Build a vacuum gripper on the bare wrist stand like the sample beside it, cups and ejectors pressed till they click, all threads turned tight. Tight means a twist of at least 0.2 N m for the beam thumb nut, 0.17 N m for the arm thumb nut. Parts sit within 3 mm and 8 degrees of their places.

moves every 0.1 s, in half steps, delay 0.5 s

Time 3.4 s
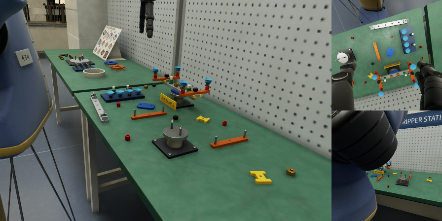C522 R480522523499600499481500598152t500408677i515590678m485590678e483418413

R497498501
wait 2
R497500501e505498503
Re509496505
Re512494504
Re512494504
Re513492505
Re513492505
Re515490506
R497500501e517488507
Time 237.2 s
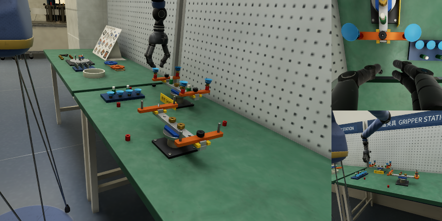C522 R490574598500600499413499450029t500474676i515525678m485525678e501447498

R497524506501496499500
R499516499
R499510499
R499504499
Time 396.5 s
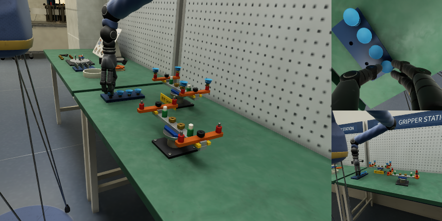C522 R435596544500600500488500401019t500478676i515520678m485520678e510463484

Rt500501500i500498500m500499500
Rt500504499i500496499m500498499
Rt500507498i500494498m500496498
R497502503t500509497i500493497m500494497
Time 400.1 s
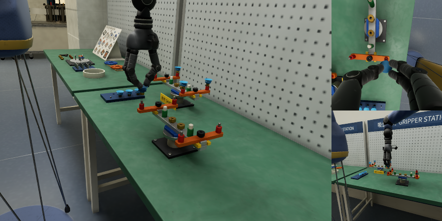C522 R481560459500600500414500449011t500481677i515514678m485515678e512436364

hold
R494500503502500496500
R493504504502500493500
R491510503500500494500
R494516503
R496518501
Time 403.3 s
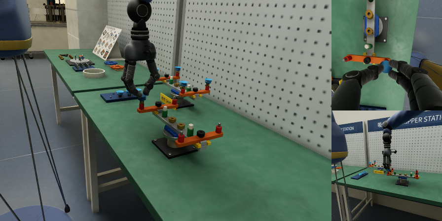C522 R481568460504600501414504449011t500481676i515515678m485515678e514442367

R496492501t500505498i500494498
R497488500t500503499i500496499m500497499
R497486500
R496486501
R497490503i500497499m500497499
hold
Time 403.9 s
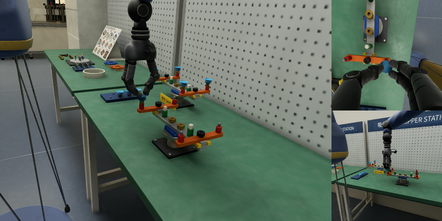C522 R481568460503600501414503449011t500481677i515515678m485515678e514442367

Rt500501501i500502501m500501501
Rt500501500i500501500m500500501
Rm500499500
Rt500496500i500506500m500504500
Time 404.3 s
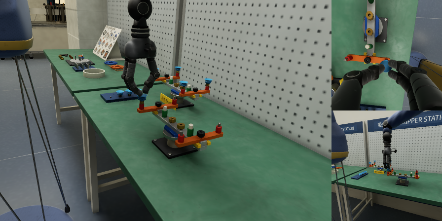C522 R481566459503600500414503449007t500484676i515512678m485514677e513441367

Rt500492500i500510500m500509500
Rm500508500
hold
R496492501
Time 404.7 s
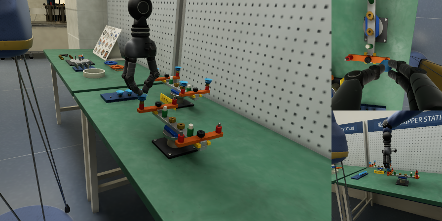C522 R481566460503600500414503449006t500485676i515512678m485514678e513440367

R496474504
R494460511499502501500
R482476539500510503500e512480538
R471502569500520503500e529492586
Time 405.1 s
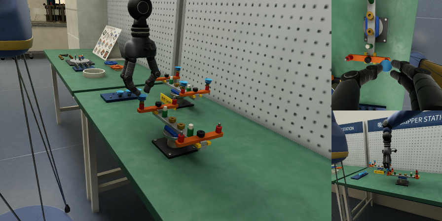C522 R481566460504600500414503449021t500478676i515521678m485521678e513440367

R465520591498526504500e538508613
R459526602501528504500e534518620
R456526605501530501500e528520631
R457524602501530501500e520526628
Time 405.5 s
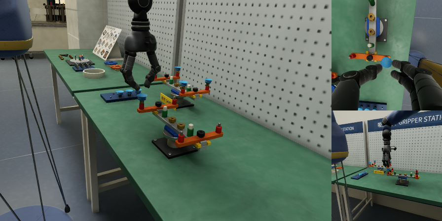C522 R480560461503600500413503450022t500477676i515522678m485522678e513438367

R455524604503530500500e513524626
R455526604503530500500
R458526604501528499500
R457528602500528500500
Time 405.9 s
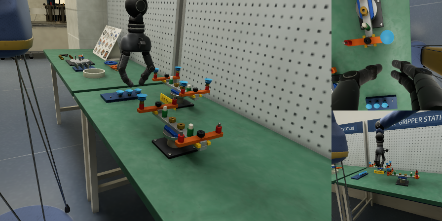C522 R473565481500600500405500468022t500477676i515522678m485522678e521437393

R456526605501530501500e487532611
R458526604503530500500e483532604
R457526602503530500500e479534600
R458526601501528499500
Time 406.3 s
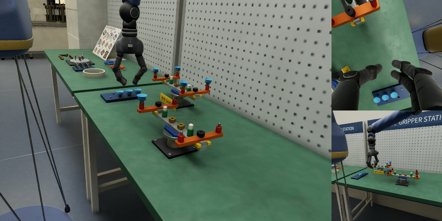C522 R464571504500600499400500491022t500477676i515522678m485522678e524442424

R461522592501526499500
R465520583503524500500
R473516564503518500500
R479512548501514499500e483514541
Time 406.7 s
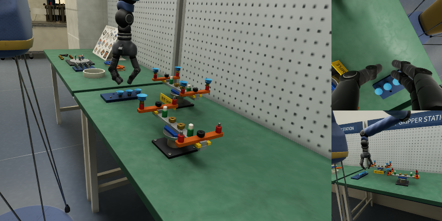C522 R455578527500600499401500513022t500477676i515522678m485522678e521449451

R488512525
R494514508
R499512501
R497510500
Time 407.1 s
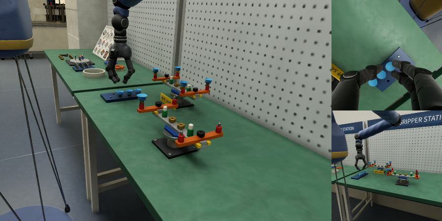C522 R447583546500600499405500532022t500477676i515522678m485522678e515456472

R497506500
R497502500
hold
hold
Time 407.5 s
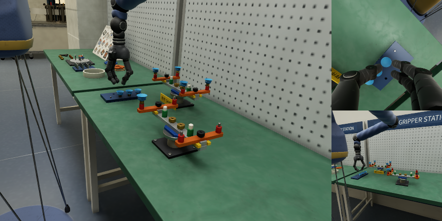C522 R445586551500600499407500537022t500477676i515522678m485522678e512459479

R497512500
R500526500
R500530500
R501524501
R499518501
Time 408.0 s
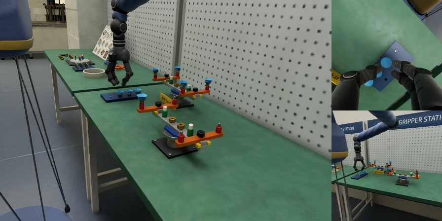C522 R445588551500600500407500536022t500477676i515522678m485522678e512460479

R497512500
R497506500
R497502500
hold
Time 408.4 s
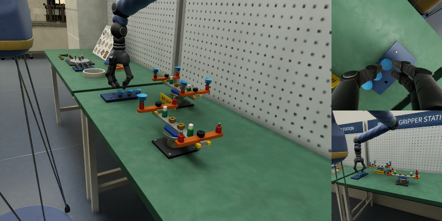C522 R446593551500600500407500536022t500477676i515522678m485522678e512464479

hold
hold
Rt500504500i500496500m500495500
hold
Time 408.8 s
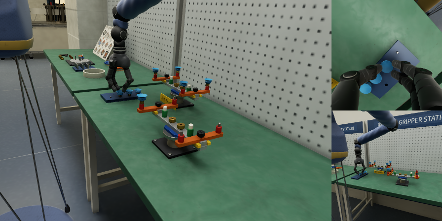C522 R446596551500600500407500536022t500477676i515522678m485522678e512467479

Ri500496500m500495500
Rt500504500i500496500m500495500
Rt500504500i500496500m500495500
Ri500496500m500495500
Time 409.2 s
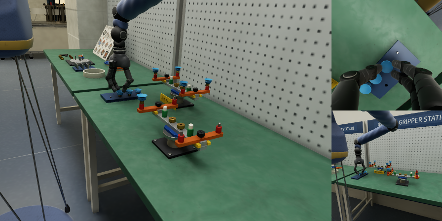C522 R446596551500600500407500536022t500477676i515522678m485522678e512467479

Rt500499500i500499500m500499500
Rt500503499i500498499m500497499
Rt500506498i500496498m500495498
Rt500508497i500495498m500494497
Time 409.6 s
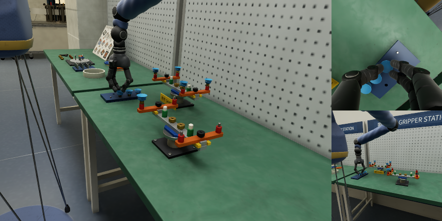C522 R446596551500600500407500536013t500481676i515518678m485516678e512467479

hold
hold
R497478500
R500454497
R516442479500494500500e516452468
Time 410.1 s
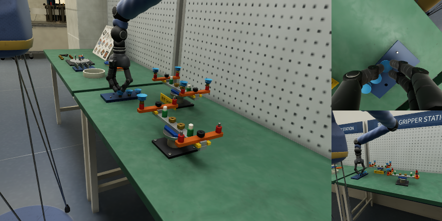C522 R446596551500600500407500536011t500482676i515517678m485515679e512466479

R535446458500486500500
R555452436500476500500
R568460421499472501500
R574462415499470501500e532454383
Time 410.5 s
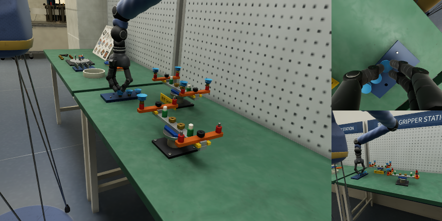C522 R446594551500600500407500536011t500482676i515517678m485515678e512466479

R574464415499470499500
R573462417499470499500
R573462417497470500500
R574462416497470500500e507462380
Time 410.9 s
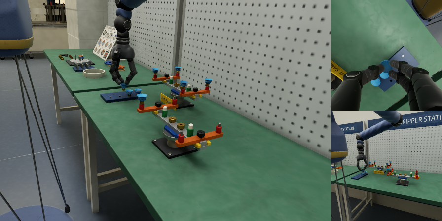C522 R453583542500600500404500527011t500482676i515517678m485515678e517455467

R574462416499468499500e500462381
R573462417499468499500e496466377
R571464415499470499500e490472377
R573462417499470499500e485476379
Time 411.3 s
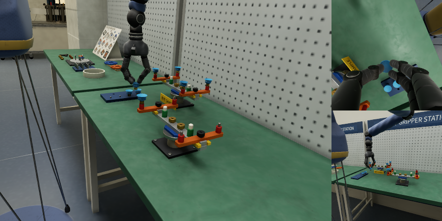C522 R470575524500600501400500504011t500482676i515517678m485515678e523446441

R573462417497470500500e480480384
R567466422497472500500e477482398
R557470432499476499500e477484412
R547474447499482499500e480492433
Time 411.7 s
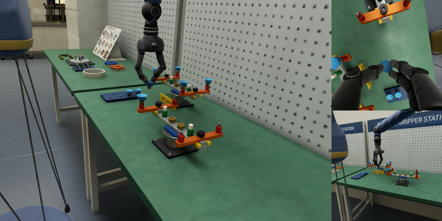C522 R487567505500600500402500480011t500482676i515517678m485515678e523437414

R534482460499486499500e484494452
R519496479499492499500
R504508496
R497512503
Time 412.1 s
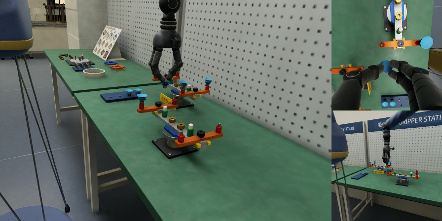C522 R503560487500600500409500459011t500482676i515517678m485515678e519432389

R496508501
R497504500
hold
hold
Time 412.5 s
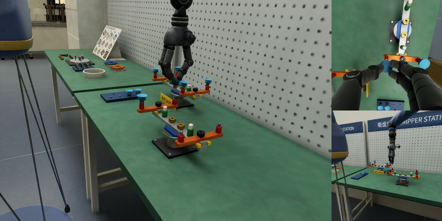C522 R512557477500600501414500449011t500482676i515517678m485515678e516430378

hold
hold
hold
hold
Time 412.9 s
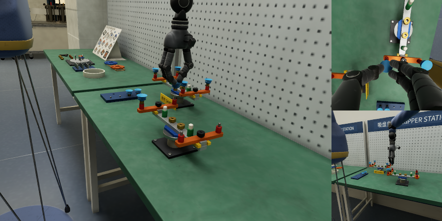C522 R512559477500600500414500449011t500482676i515517678m485515678e516432378

R494510500502500496500
R494522500503500494500
R494524500502500496500
R497520500
R497514500
R496510501
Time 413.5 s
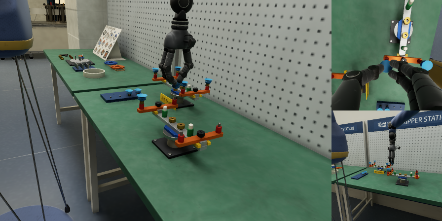C522 R512560477501600500414501449011t500482676i515516678m485515678e516432378

R496506501
hold
hold
hold
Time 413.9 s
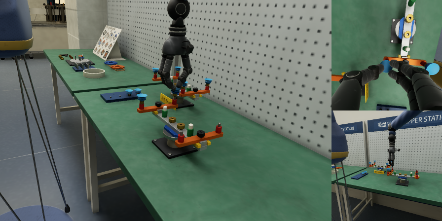C522 R511565477503600501414503449011t500482676i515517678m485515678e517435379

R496502501
R496506501
R497508503
R496510504
R496514501
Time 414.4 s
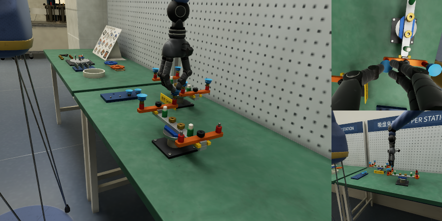C522 R511567477503600501414503449011t500482676i515517678m485515678e517436379

R496518501
R497522503
R497524503
R496524501
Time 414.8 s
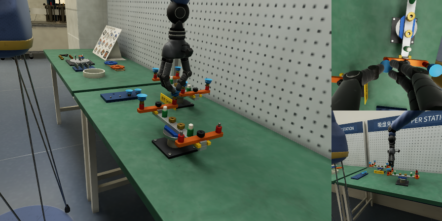C522 R511568477503600501414503449011t500482676i515516678m485515678e517437379

R496522501
R496516501
R496508501e500502500
R496502501
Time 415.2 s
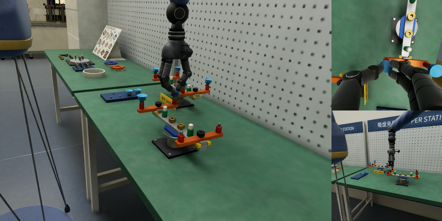C522 R511568477504600501414504449011t500482676i515517677m485515677e518437379

R496498501
hold
R496498501
hold
hold
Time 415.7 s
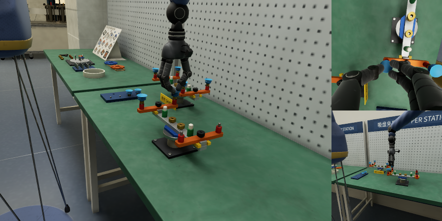C522 R511568477504600501414504449011t500482676i515517677m485515677e518437380

R496494501t500506498i500496499m500495499
R496490501t500504499i500497499m500496499
R496488501m500497499
R497486503t500503499i500498499
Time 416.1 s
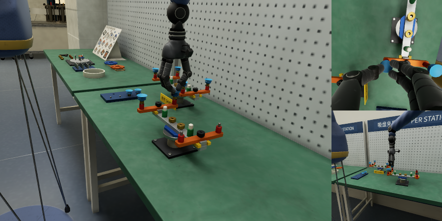C522 R511568477503600501414503449011t500482676i515517678m485515678e517437379

R497486503
Ri500498499m500498499
Ri500499500
Rt500500501i500500501m500502501
R497498500t500501500m500500501
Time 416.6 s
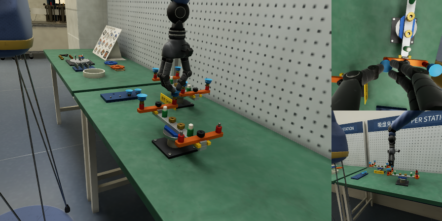C522 R511567477503600501414503449012t500481677i515517678m485515678e517436379

hold
Rt500495500i500504500m500505500
Rt500492501i500507500m500508500
Ri500506500m500508500
hold
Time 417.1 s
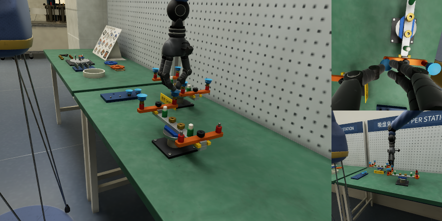C522 R511566478503600501414503449007t500484676i515515678m485514678e517436379

R496492501
R494472506500498500500
R487458515499496501500
R469478543497486503500e510482546
R450508572497476503500e522498584
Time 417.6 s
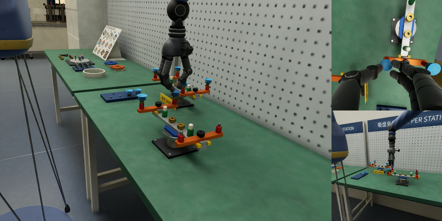C522 R511566477503600501414503449020t500478677i515521678m485520678e517436379

R437526593497472503500e527514607
R431528602500468503500e523516617
R428530602500466503500e517516622
R427528597500466500500
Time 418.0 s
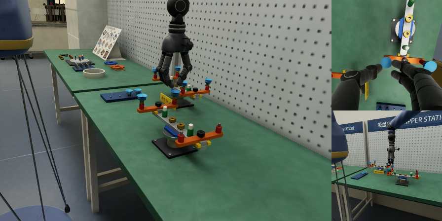C522 R510561479503600501415503448022t500477677i515522678m485522678e517433379

R427528597501468499500
R428528602501468499500e500526622
R428530602501466501500e491524624
R428530602501466501500e484526623
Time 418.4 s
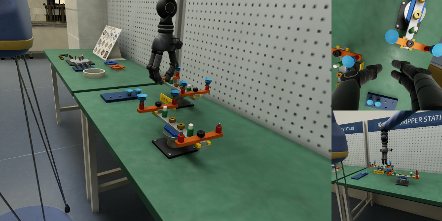C522 R498566497500600500427500431022t500477677i515522678m485522678e522433403

R428530599500468500500e480528618
R428528599501468499500e475530615
R434526593501470499500e472526604
R440524582503472500500e468522594
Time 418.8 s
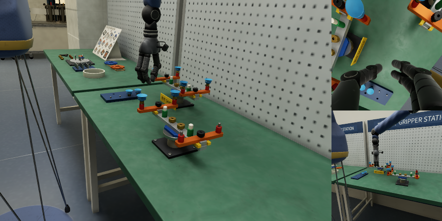C522 R483572519501600499447500415022t500477677i515522678m485522678e523438433

R450518567503478500500e471518574
R462514550501484499500e477520555
R478516526500492500500e491518525
R493516507
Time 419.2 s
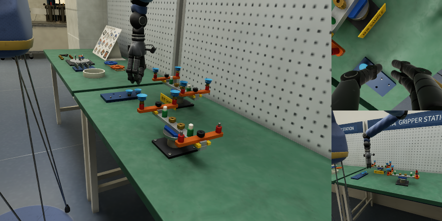C522 R467580541500600499470499405022t500477677i515522678m485522678e518443461

R500512500
R500508500
R499502501
R496502501
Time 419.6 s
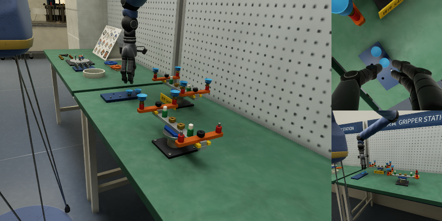C522 R457584556501600500487500401022t500477677i515522678m485522678e512447479

hold
hold
hold
hold
